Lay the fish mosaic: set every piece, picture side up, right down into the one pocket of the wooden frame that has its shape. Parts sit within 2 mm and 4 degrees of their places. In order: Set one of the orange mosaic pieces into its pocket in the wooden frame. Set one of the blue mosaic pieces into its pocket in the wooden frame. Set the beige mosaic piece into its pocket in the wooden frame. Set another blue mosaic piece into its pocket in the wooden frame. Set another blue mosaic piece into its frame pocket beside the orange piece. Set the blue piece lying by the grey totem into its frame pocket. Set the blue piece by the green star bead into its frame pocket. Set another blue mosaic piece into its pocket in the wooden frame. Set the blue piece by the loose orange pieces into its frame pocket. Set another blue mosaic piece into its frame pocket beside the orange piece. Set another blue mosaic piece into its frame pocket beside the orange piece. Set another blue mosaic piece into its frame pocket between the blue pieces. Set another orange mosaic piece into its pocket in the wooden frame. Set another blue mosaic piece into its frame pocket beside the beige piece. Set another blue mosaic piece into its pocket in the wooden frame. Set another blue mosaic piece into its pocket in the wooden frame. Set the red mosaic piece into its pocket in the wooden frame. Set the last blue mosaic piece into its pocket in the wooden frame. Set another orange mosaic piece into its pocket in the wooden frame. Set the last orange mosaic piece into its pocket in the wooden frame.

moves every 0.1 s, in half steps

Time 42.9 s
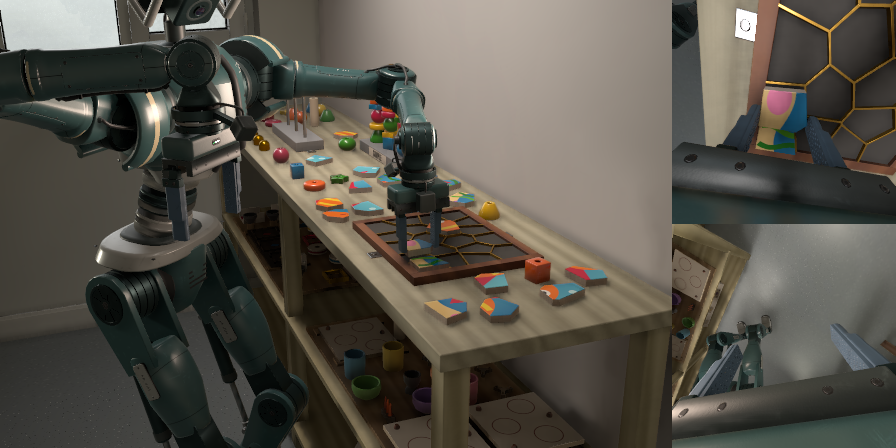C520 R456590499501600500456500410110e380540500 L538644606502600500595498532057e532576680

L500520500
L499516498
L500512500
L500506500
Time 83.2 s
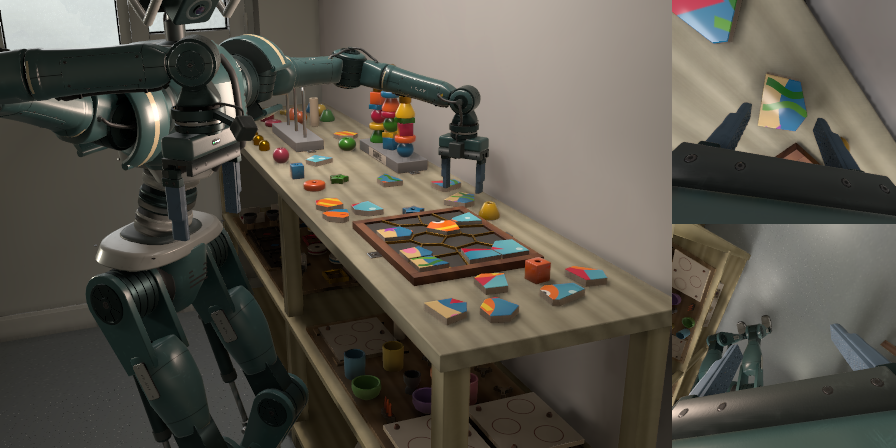C520 R456590499501600500456500410110e380540500 L573644703499600500581501441078e506572730

hold
hold
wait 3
L500500497
hold
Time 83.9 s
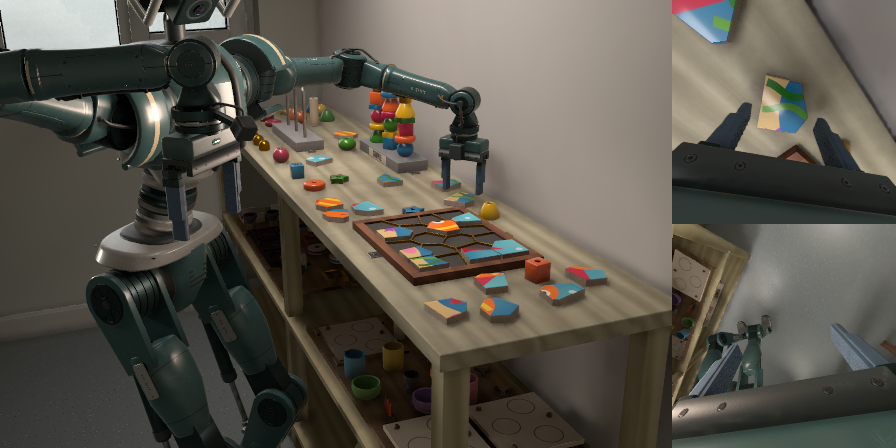C520 R456590499501600500456500410110e380540500 L573644703499600500581501441078e506572730

hold
hold
L500506500
L500512500
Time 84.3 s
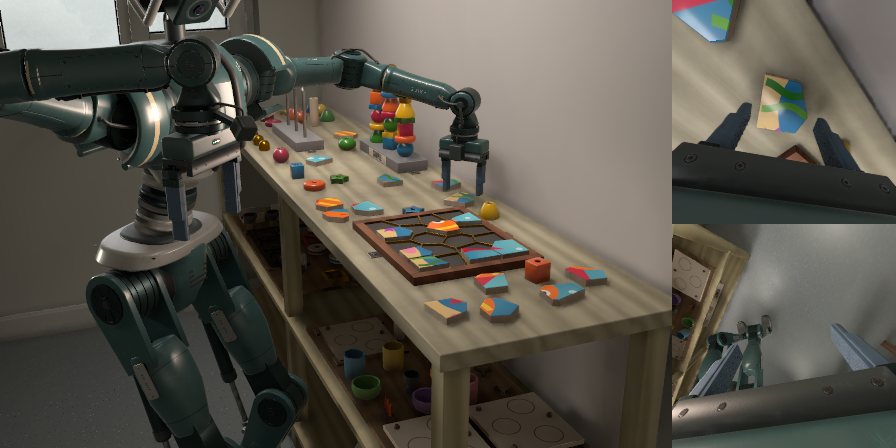C520 R456590499501600500456500410110e380540500 L573645703499600500581501441078e506572730

L500520500
L500524500e505498496
L500520500
L502512499
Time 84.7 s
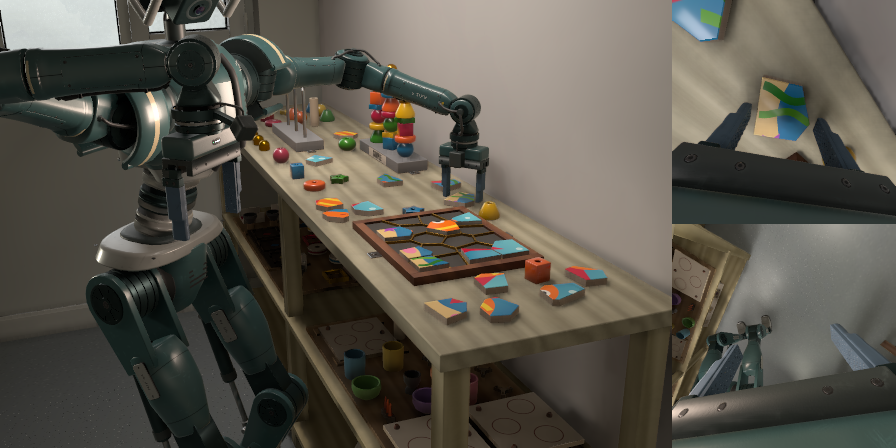C520 R456590499501600500456500410110e380540500 L573649703499600500580501441078e507573729

hold
hold
hold
hold
L500500500500500500484
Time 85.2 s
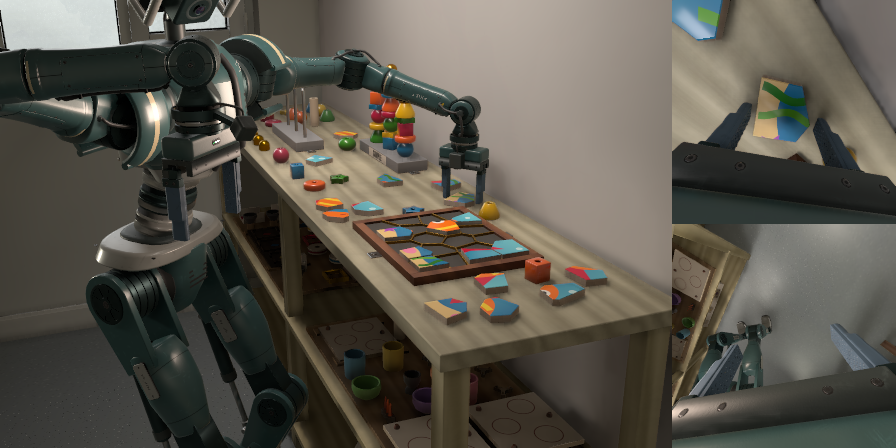C520 R456590499501600500456500410110e380540500 L573650703499600500581501441076e507573729

hold
hold
hold
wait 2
L500486500
